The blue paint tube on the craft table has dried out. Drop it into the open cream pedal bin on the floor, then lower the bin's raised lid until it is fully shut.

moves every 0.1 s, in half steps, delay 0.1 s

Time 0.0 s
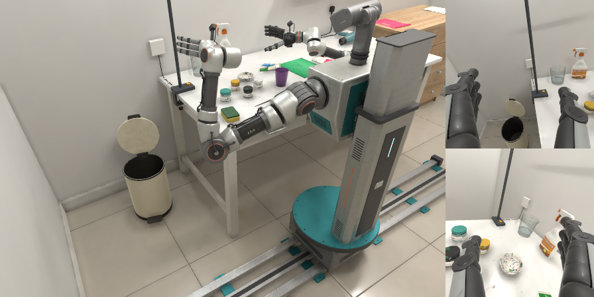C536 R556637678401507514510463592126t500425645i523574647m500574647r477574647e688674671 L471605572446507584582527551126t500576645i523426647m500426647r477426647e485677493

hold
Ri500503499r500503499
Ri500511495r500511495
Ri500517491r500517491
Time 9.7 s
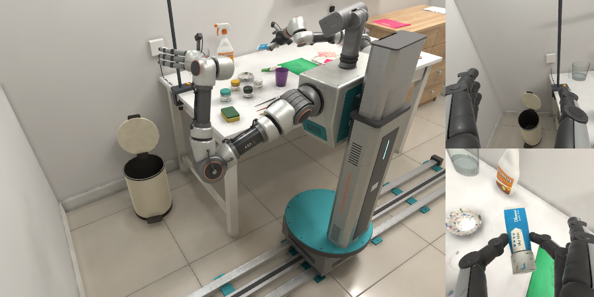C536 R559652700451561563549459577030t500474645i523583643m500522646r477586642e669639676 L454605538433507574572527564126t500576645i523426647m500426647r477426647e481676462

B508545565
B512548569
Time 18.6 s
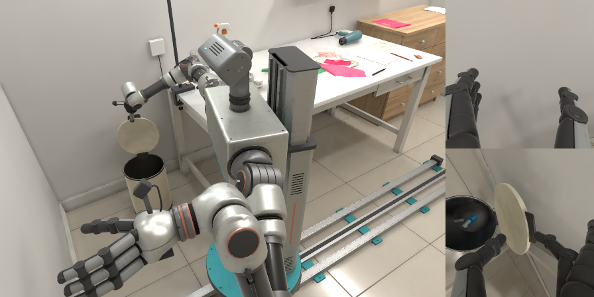C536 R363723649476587543486453587044t500468645i523602629m500530647r477603629e459649621 L441605327404507471474527593126t500576645i523426647m500426647r477426647e521676317

R496470554486492503500
R497484534490494503500
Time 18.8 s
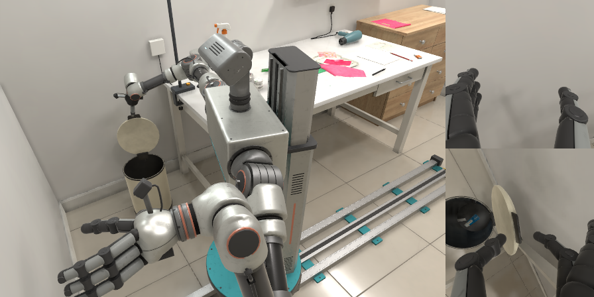C536 R363719656473589536483459590044t500468645i523602629m500530647r477603629e461648621 L441605327404507471474527593126t500576645i523426647m500426647r477426647e521676317

R499494516
R500498504
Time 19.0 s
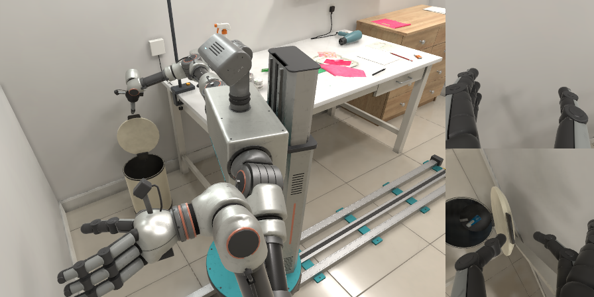C536 R362717659472590532481462591044t500468645i523602629m500530647r477603629e461647621 L441605327404507471474527593126t500576645i523426647m500426647r477426647e521676317

R500500500500500500500
hold
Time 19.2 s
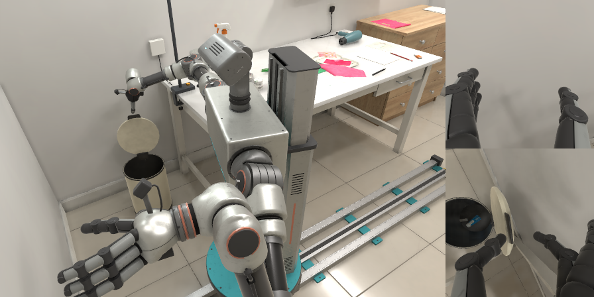C536 R362717659471590532481462591044t500468645i523602629m500530647r477603629e461647621 L441605327404507471474527593126t500576645i523426647m500426647r477426647e521676317

hold
R500510498t500502500m500497500
R500520498t500505500m500495500
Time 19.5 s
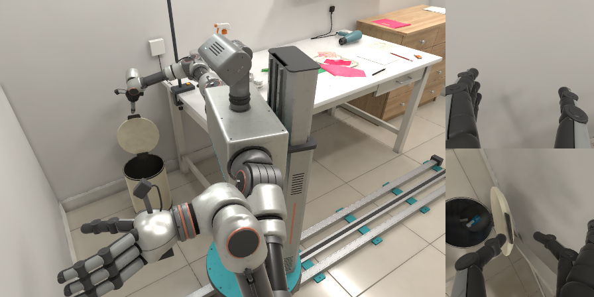C536 R362718659471590532481462591044t500468645i523602629m500530647r477603629e461647621 L441605327404507471474527593126t500576645i523426647m500426647r477426647e521676317

R498532496m500495500
R498540496t500504500m500495500
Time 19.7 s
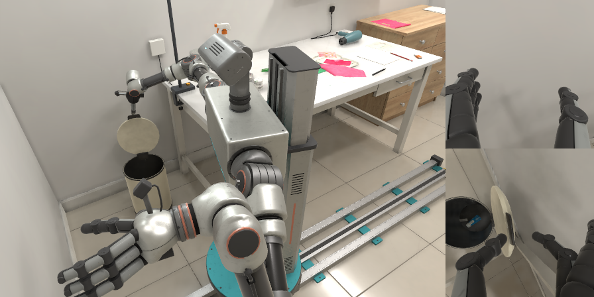C536 R362720659471590532481462591039t500470645i523602629m500527647r477603629e460648621 L441605327404507471474527593126t500576645i523426647m500426647r477426647e521676317

R500542498t500504500m500495500
R502536498t500504500m500495500
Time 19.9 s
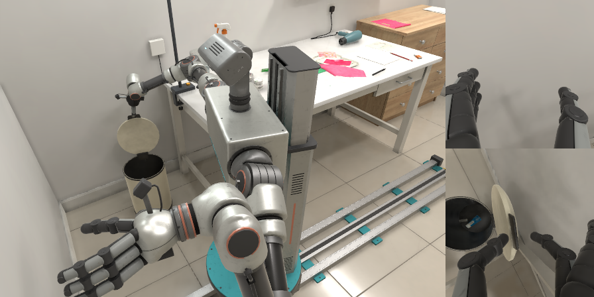C536 R362725658472590532481462591034t500473645i523602629m500525647r477603629e459649621 L441605327404507471474527593126t500576645i523426647m500426647r477426647e521676317

R502526498t500504500m500495500
R500514498t500504500m500495500
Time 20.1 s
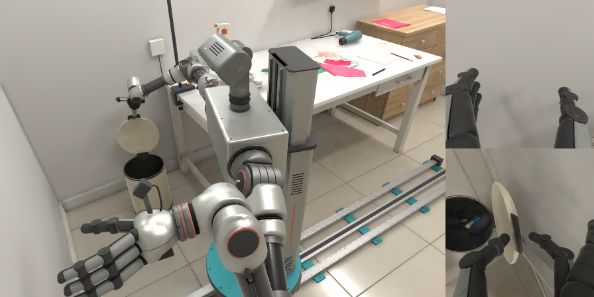C536 R362729658472590532481462591029t500475645i523602629m500522647r477603629e458650620 L441605327404507471474527593126t500576645i523426647m500426647r477426647e521676317

R500506500t500504500m500495500
R500502500t500504500m500495500
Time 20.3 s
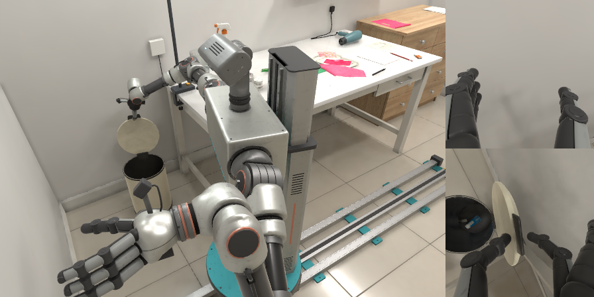C536 R362730658471590532481462591024t500477645i523602629m500519647r477603629e458650620 L441605327404507471474527593126t500576645i523426647m500426647r477426647e521676317

Rt500504500m500495500
Rt500504500m500495500
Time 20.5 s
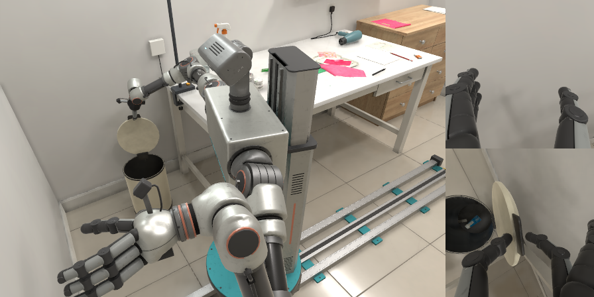C536 R362730658471590532481462591019t500479645i523602629m500516647r477603629e458650620 L441605327404507471474527593126t500576645i523426647m500426647r477426647e521676317

Rt500504500m500495500
Rt500504500m500495500
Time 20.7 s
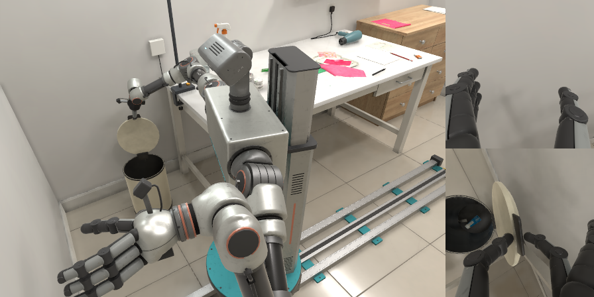C536 R362730658471590532481462591015t500481645i523602629m500513647r477603629e458650620 L441605327404507471474527593126t500576645i523426647m500426647r477426647e521676317

Rt500504500m500495500
Rt500504501m500495500
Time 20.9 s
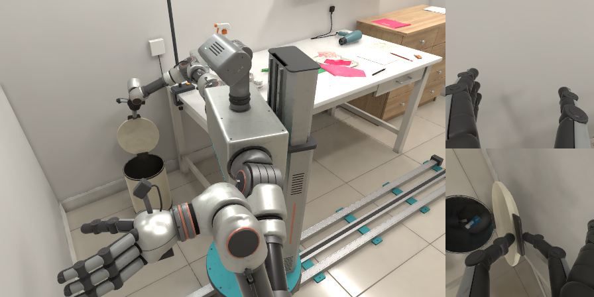C536 R362730658471590532481462591010t500483645i523602629m500511647r477603629e458650620 L441605327404507471474527593126t500576645i523426647m500426647r477426647e521676317

Rt500504500m500494499
Rt500505500
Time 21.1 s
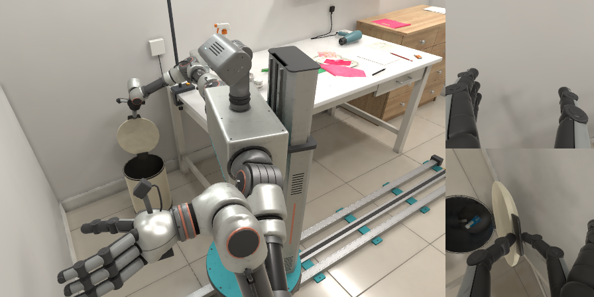C536 R362730658471590532481462591006t500485645i523602629m500509647r477603629e458650620 L441605327404507471474527593126t500576645i523426647m500426647r477426647e521676317

Rt500503500m500499500
Rt500503498i500499501m500494497r500499500
Rt500506497i500496503m500488494r500497503
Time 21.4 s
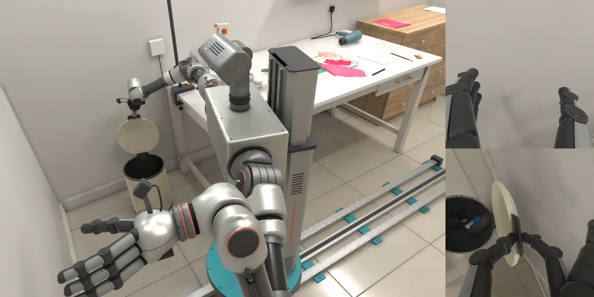C536 R362730658471590532481462591004t500487645i523602629m500508647r477602629e458650620 L441605327404507471474527593126t500576645i523426647m500426647r477426647e521676317

R502500496502500500500t500509496i500494505m500484492r500493505
R503500490504500498500i500494505r500493506
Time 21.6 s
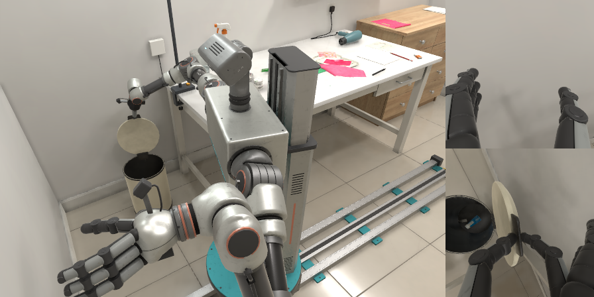C536 R362730658471590532481462591002t500487645i523600631m500507646r477599632e458650620 L441605327404507471474527593126t500576645i523426647m500426647r477426647e521676317

R504498478508500495500i500494505r500494505
R507498463510502493500i500494505r500493505
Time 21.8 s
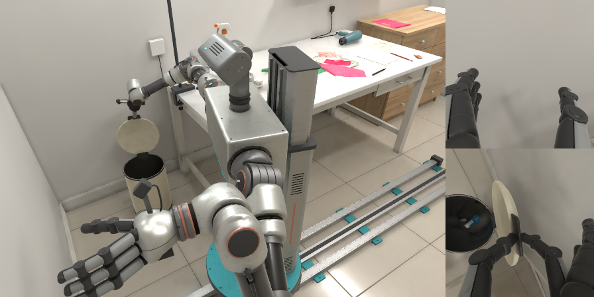C536 R363730656473590534481460590001t500487645i523597634m500506646r477595635e458650620 L441605327404507471474527593126t500576645i523426647m500426647r477426647e521676317

R512502443513504489500i500493504
R516508427519506488500i500493504
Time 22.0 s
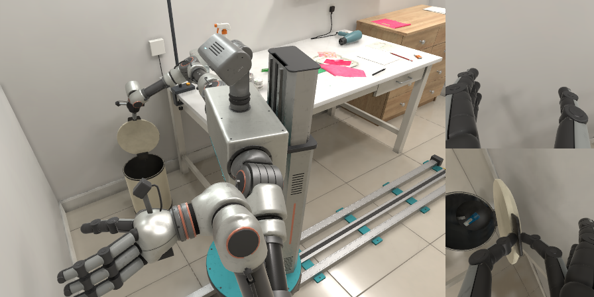C536 R364730652476589538480457588001t500487645i523593636m500506646r477591639e459650621 L441605327404507471474527593126t500576645i523426647m500426647r477426647e521676317

R519516412523506488500i500493504m500487494e481506493
R521524406523506486500i500493504e465512487
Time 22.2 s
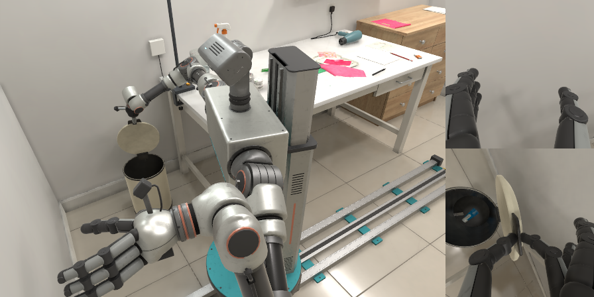C536 R366731643480587546480451585001t500488645i523589639m500506646r477585643e458650620 L441605327404507471474527593126t500576645i523426647m500426647r477426647e521676317

R523534404523508488500e458520481
R523542404523506490500i500494503e452528476
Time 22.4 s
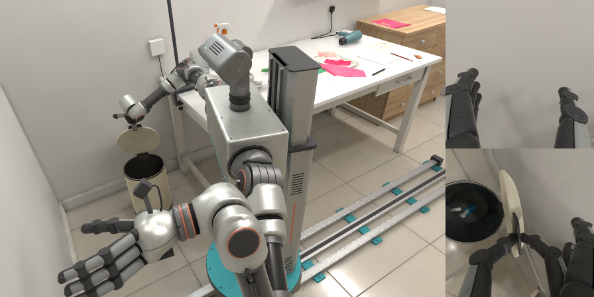C536 R368734632486583554480444581000t500488645i523585641m500506646r477584643e455651619 L441605327404507471474527593126t500576645i523426647m500426647r477426647e521676318

R521552408523504490500i500494503e445536468
R521560412521504492500e439542461
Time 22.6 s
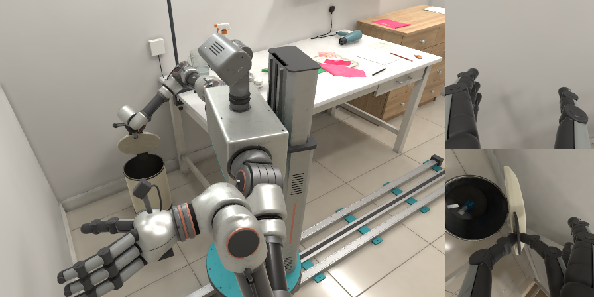C536 R371739622489578562480437575000t500488645i523582643m500505646r477584643e450654616 L441605327404507471474527593126t500576645i523426647m500426647r477426647e521676318

R520566418522504494500
R518572424522502496500
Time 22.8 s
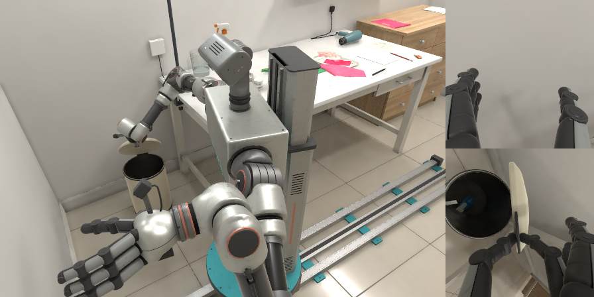C536 R373745612492573568479432570000t500487645i523579644m500505646r477584643e443659612 L441605327404507471474527593126t500576645i523426647m500426647r477426647e521676318

R519580430520500498500
R517586438518500501500
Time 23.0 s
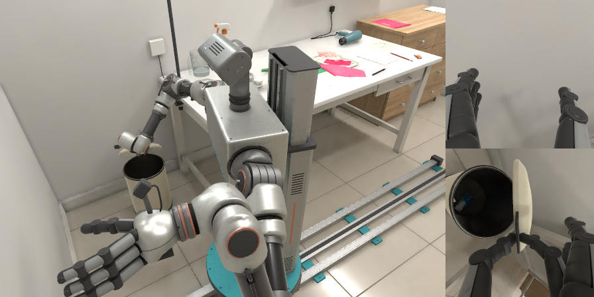C536 R375754604493567574479426564000t500487645i523578645m500505646r477584643e437665606 L441605327404507471474527593126t500576645i523426647m500426647r477426647e521676318

R516590447518498503500e459566435
R514594453518494503500e464568431
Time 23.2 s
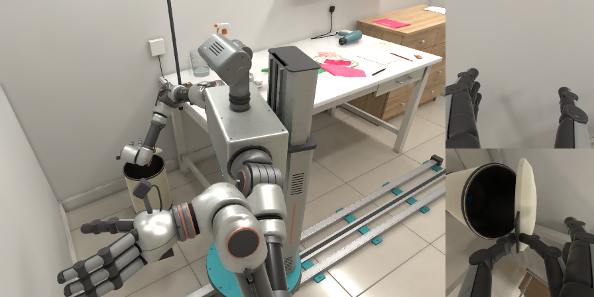C536 R377763597492561579480421559000t500487645i523578645m500505645r477584643e432673600 L441605327404507471474527593126t500576645i523426647m500426647r477426647e521676318

R511594463516492503500t500510495m500489495
R510592471514492505500
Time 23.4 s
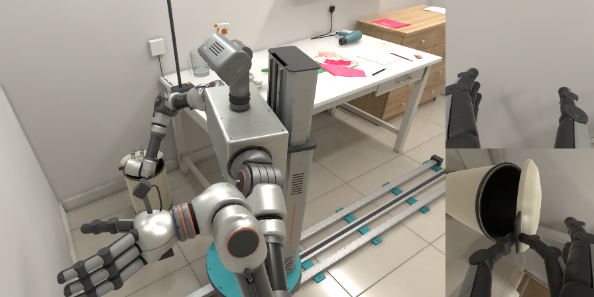C536 R378774593489555583479417552000t500487645i523578645m500505645r477584643e428681592 L441605327404507471474527593126t500576645i523426647m500426647r477426647e521676318

R508578479512492505500
R507562485508492503500m500490496
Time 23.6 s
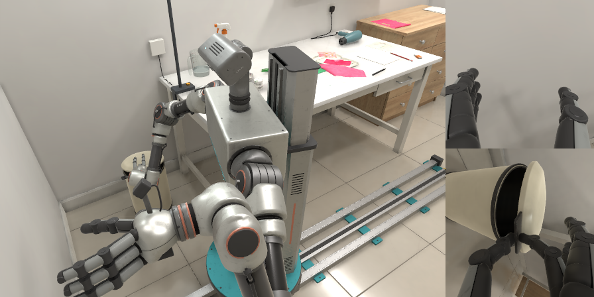C536 R379783590485549586480414546001t500486645i523578645m500505645r477584643e426689584 L441605327404507471474527593126t500576645i523426647m500426647r477426647e521676317

R503544492504494502500
R502530496502496502500e498518476
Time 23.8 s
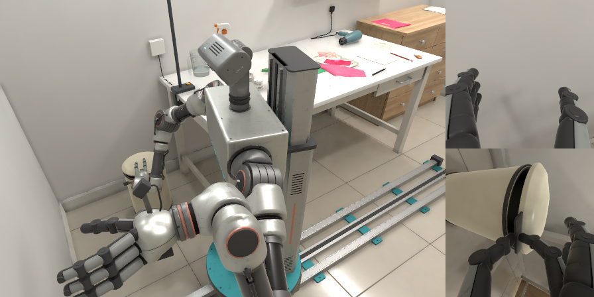C536 R380789589482546587480412543001t500486645i523578645m500505645r477584643e427695578 L441605327404507471474527593126t500576645i523426647m500426647r477426647e521676318

R502518498502498500500
R500512498
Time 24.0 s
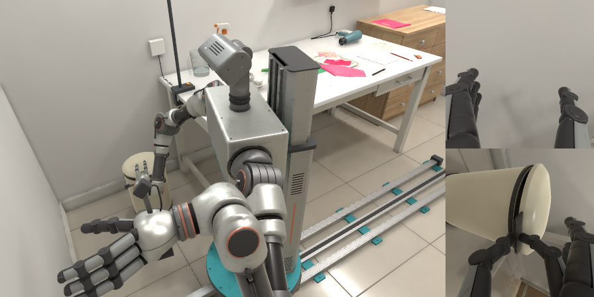C536 R380792589481544588480411541002t500486645i523578645m500505646r477584643e427698575 L441605327404507471474527593126t500576645i523426647m500426647r477426647e521676318

R500510498498498500500
R500508498498498500500
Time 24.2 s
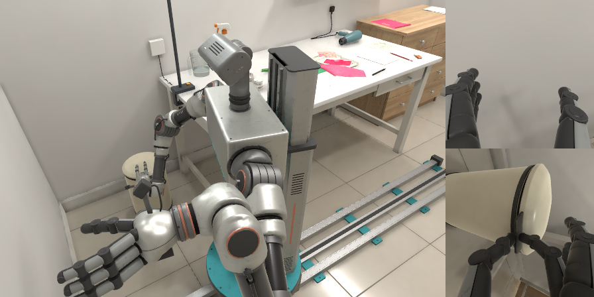C536 R380793588481544588480411540002t500486645i523578645m500505646r477584643e427699574 L441605327404507471474527593126t500576645i523426647m500426647r477426647e521676318

R500506500
R500506500500498498500
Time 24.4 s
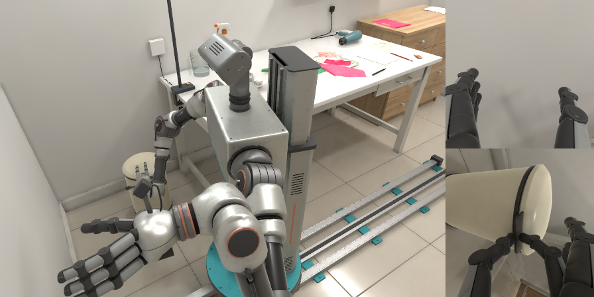C536 R380794588480544588480411540002t500486645i523578645m500505646r477584643e427700573 L441605327404507471474527593126t500576645i523426647m500426647r477426647e521676318

R500504500
R500504500
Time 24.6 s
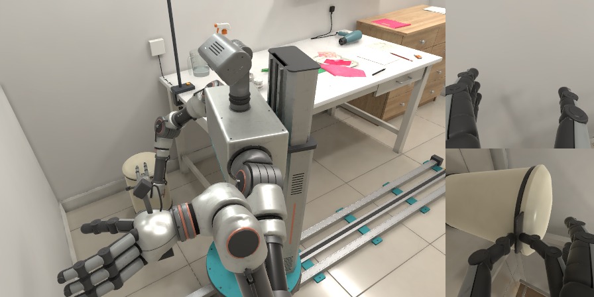C536 R380795588479543588480410539002t500486645i523578645m500506646r477584643e427701573 L441605327404507471474527593126t500576645i523426647m500426647r477426647e521676318

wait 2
R500504498t500509497m500491497r500504498
Rt500503499m500497499r500501499
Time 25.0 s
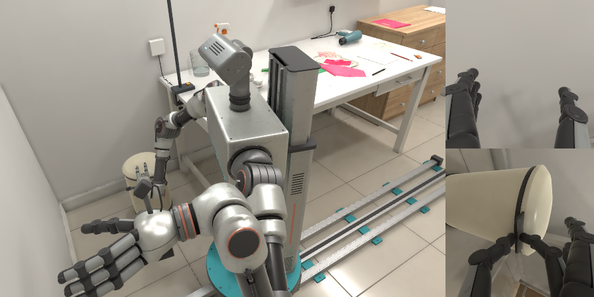C536 R380795588479543588480410539002t500486645i523578645m500506646r477584643e427701572 L441605327404507471474527593126t500576645i523426647m500426647r477426647e521677318

R500502498t500499500m500500499r500499500
R500502496t500498500m500500499r500499501
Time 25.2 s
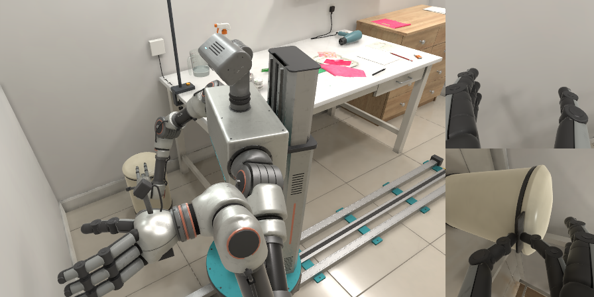C536 R380795588479543588480410539003t500487645i523578645m500508647r477586642e427701572 L441605327404507471474527593126t500576645i523426647m500426647r477426647e521677318

R500500494498500500500t500497500m500500499r500497502
R499498490t500496500m500500499
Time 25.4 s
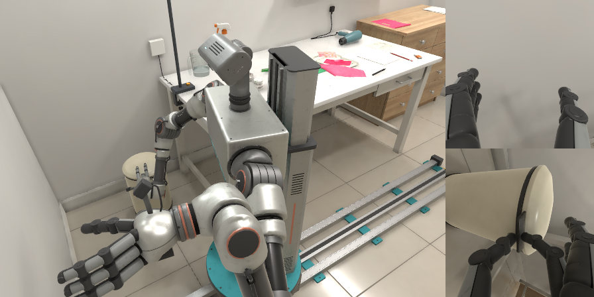C536 R380795587479543588479410539006t500486645i523578645m500510647r477584643e427701572 L441605327404507471474527593126t500576645i523426647m500426647r477426647e521677318

R498498480t500494500i500508496m500507500r500506496
R495496466t500489500i500516491m500515500r500513491
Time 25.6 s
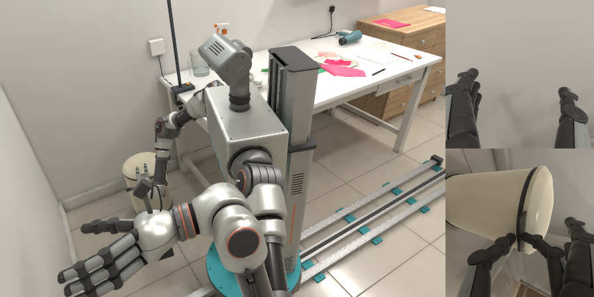C536 R380795586479544587480411540008t500484645i523578645m500510646r477583644e427701572 L441605327404507471474527593126t500576645i523426647m500426647r477426647e521676318

R484488451t500485500i500517490m500518501r500512492
R471482440t500482500i500515490m500519500r500510493
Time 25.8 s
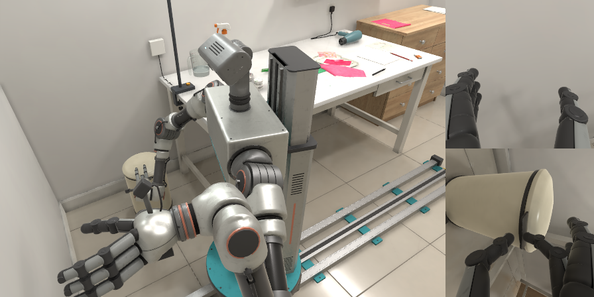C536 R380795582479544587480411540017t500480645i523585642m500515646r477588641e427702570 L441605327404507471474527593126t500576645i523426647m500426647r477426647e521676318

R459478437t500482500i500510492m500517500r500508493e474498452
R453474441t500489500i500507494e470496450
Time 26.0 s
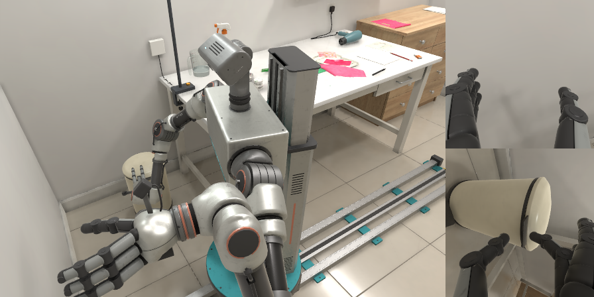C536 R377793576479544587480411540037t500471645i523595635m500526647r477595636e425702566 L441605327404507471474527593126t500576645i523426647m500426647r477426647e521676318

R461478457
R474486474r500505495
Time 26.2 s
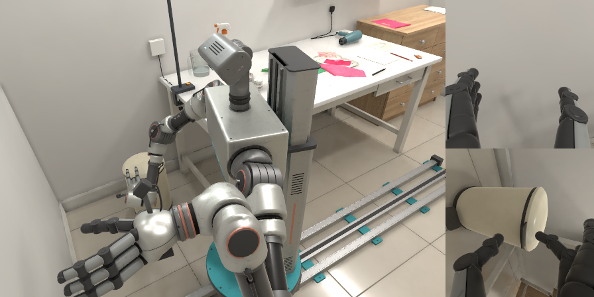C536 R372790569479544588480411540055t500462645i523600631m500535647r477597634e422701561 L441605327404507471474527593126t500576645i523426647m500426647r477426647e521676318

R485494489
Ri500501499
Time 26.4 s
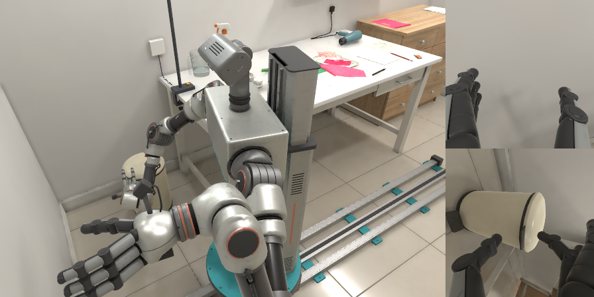C536 R369788566479544587480411540059t500461645i523601630m500537647r477597634e421701558 L441605327404507471474527593126t500576645i523426647m500426647r477426647e521676318

R500500500
hold
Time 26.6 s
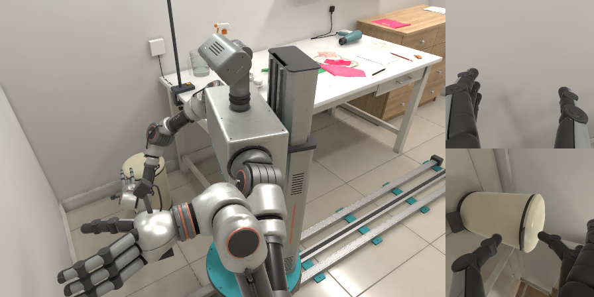C536 R368788566479544587480411540059t500461645i523602629m500538646r477597634e421701558 L441605327404507471474527593126t500576645i523426647m500426647r477426647e521676318

hold
hold
